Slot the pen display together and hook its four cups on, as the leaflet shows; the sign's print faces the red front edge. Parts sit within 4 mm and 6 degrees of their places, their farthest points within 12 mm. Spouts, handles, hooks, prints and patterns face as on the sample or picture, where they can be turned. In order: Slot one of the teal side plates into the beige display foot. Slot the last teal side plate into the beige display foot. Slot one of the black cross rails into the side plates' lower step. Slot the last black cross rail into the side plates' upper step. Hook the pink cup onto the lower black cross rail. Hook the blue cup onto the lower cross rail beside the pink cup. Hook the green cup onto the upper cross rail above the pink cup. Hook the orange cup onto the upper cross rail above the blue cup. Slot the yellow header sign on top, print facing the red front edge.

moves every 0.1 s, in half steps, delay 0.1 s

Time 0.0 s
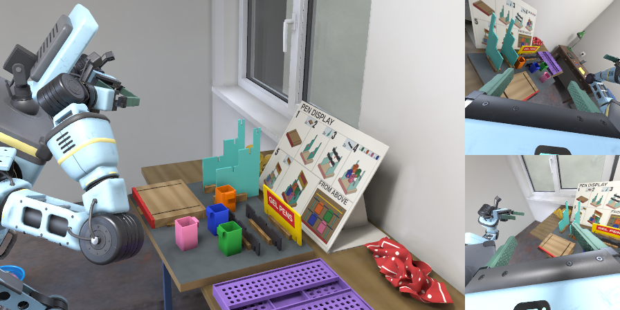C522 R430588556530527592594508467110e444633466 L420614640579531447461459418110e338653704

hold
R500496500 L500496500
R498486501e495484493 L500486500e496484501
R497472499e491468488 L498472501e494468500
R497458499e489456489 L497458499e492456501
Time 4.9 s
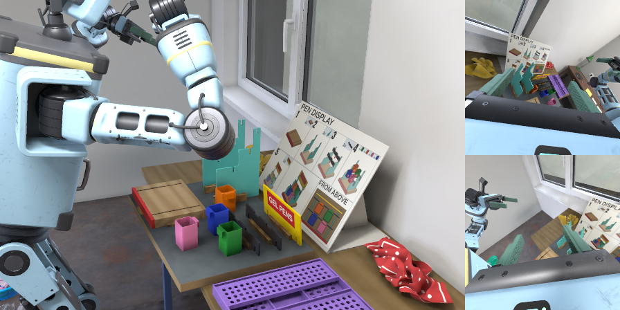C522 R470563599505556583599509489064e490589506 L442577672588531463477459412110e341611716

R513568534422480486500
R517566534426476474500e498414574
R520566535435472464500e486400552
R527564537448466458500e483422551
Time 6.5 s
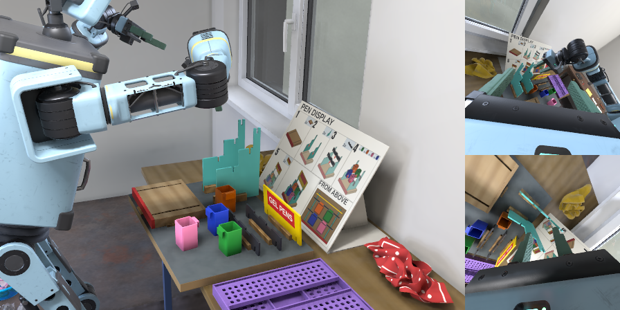C522 R494623643517596520504479598040e484580556 L442577672588531463477459412110e341611716

R523574538470438477500
R521574533479446474500
R517570528490458474500
R509554518498476484500
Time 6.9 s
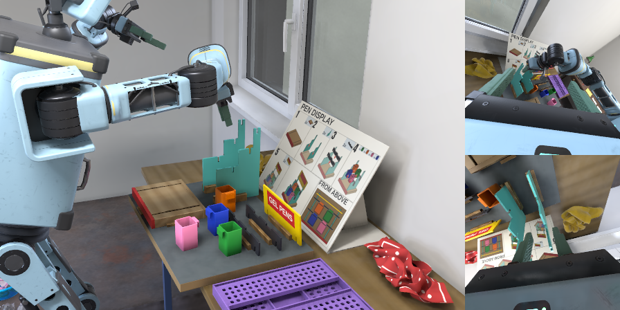C522 R498639651529595513463498593040e479585567 L442577672588531463477459412110e341611716

R503536507502490493500
R501520502501498497500
R500510500
R498504501
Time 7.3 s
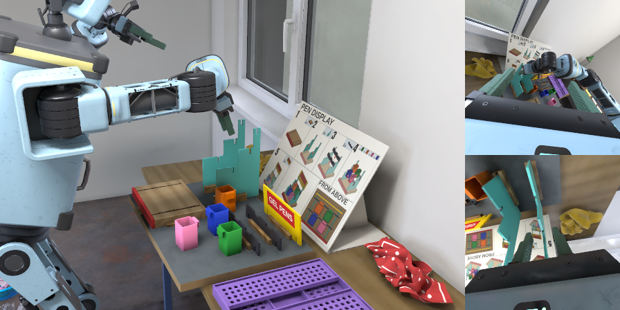C522 R499644652531594514460500591040e479588567 L442577672588531463477459412110e341611716

hold
hold
R501516497
R503534497
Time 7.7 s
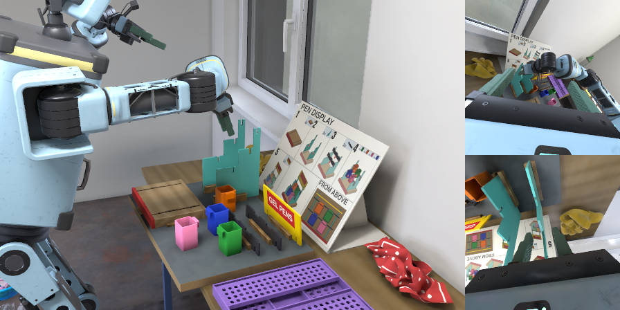C522 R499646652531594514460499591040e479589567 L442577672588531463477459412110e341611716

R503546497
R502546499
R499540498
R500528500
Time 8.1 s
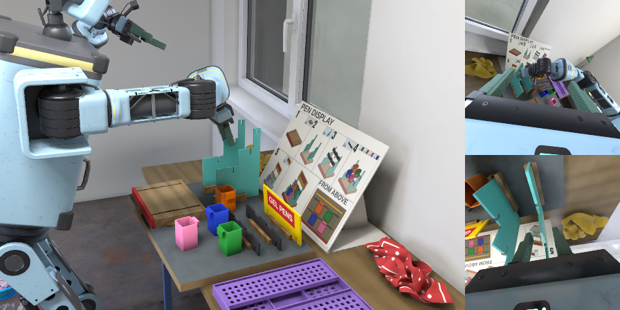C522 R499655651531594514460499591040e479594567 L442577672588531463477459412110e341611716

R500516500
hold
hold
R500498500500500500460
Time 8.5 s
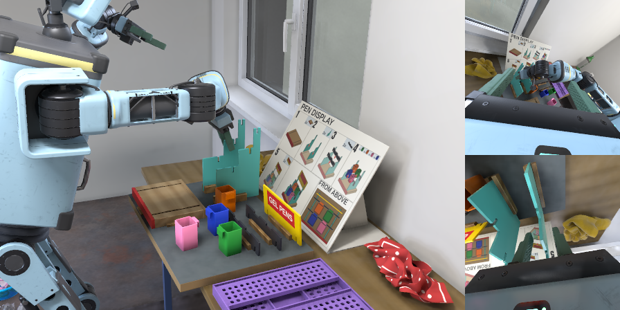C522 R499657651531594514460499592040e478595567 L442577672588531463477459412110e341611716

hold
R500500500
hold
hold
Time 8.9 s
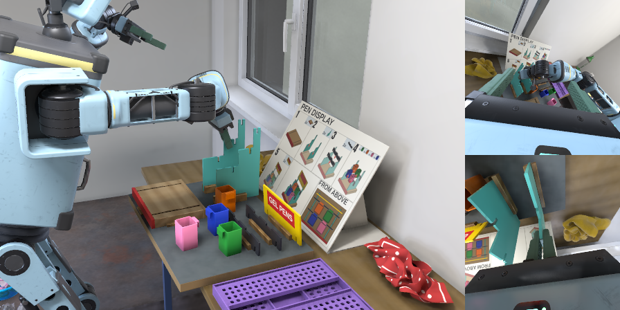C522 R499657651531594514460499592005e478595567 L442577672588531463477459412110e341611716

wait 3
R500478500
R498454501
R491436499
R476436494503498503500
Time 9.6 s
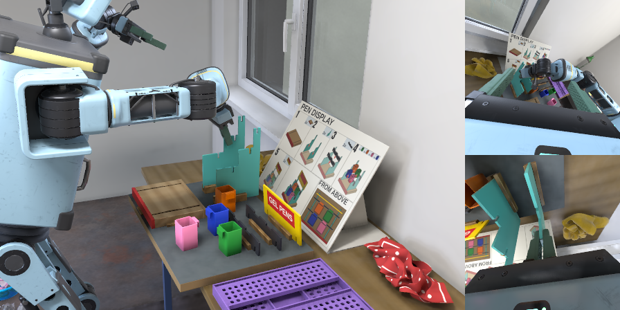C522 R499651651531594514460499591005e479590567 L442577672588531463477459412110e341611716

R449440489514496508500
R422450485522492513500
R401462480523490517500
R392470479519492516500
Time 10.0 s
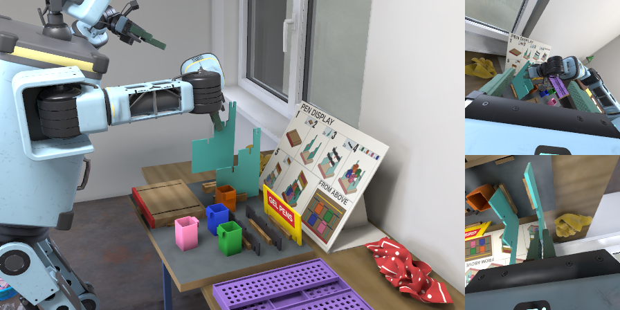C522 R486639648524593526456486589005e484586557 L442577672587531463477459412110e341611716

R387486478509496514500
R388500474498498507500
R393514470485504493500
R403522468476508481500
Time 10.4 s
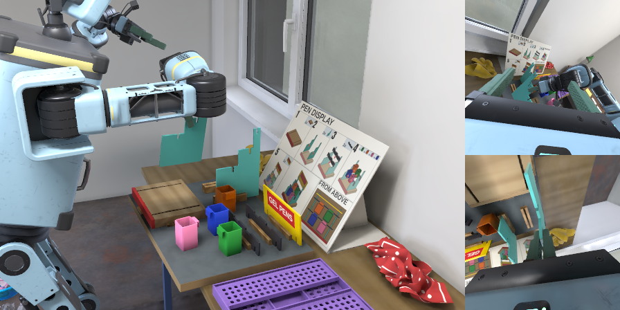C522 R462637643517594530455480587005e484585558 L442577672587531463477459412110e341611716

R422534474478510481500
R444540482484508485500
R471540490491504493500
R490534497
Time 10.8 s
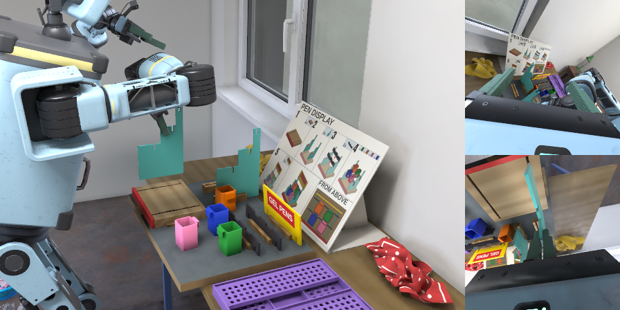C522 R447645638531594515459499591005e477585570 L441577672588531463477459412110e341611716

R499522498
R500512500
hold
hold
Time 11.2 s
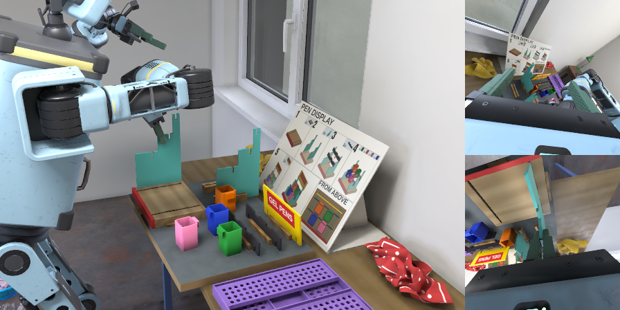C522 R447649638531594514460499592005e477587570 L442577672588531463477459412110e341611716

hold
hold
R502502499
R502506499
R502510499
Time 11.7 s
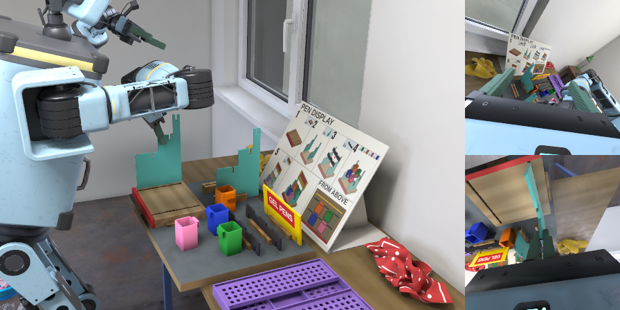C522 R447650638531594514460499591005e477587570 L442577672588531463477459412110e341611716

R500510500
R500510500
R498512501
R500512500
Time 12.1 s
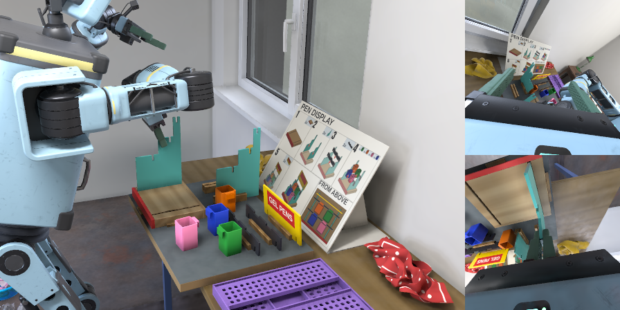C522 R447652638531594514460499591005e477589570 L442577672588531463477459412110e341611716

R500512500
R500512500
R500512500
R500512500
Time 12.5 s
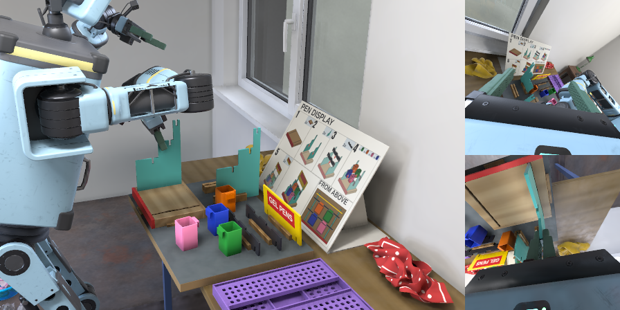C522 R447655638531594514460499591005e477590570 L442577672588531463477459412110e341611716

R500512500
R500512500
R500512500
R500516500
